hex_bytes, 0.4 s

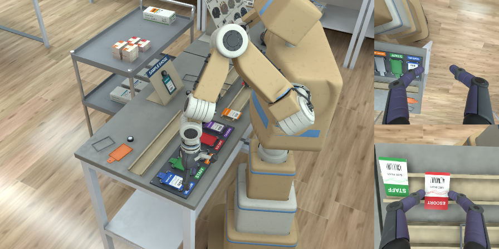R 329 1177 1675, 23 97 -13, -49 0 -87, 47, tips 0 -32 146, 0 31 146. L 8 978 835, 0 100 0, -30 0 -95, 53, tips 0 35 146, 0 -35 147. Base. Camera 1204, 0 66 75, 100 0 0

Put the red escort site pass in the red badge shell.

801800808800800800BE780084E7F98007897FB80080080080080080093D800800800800800800800800800
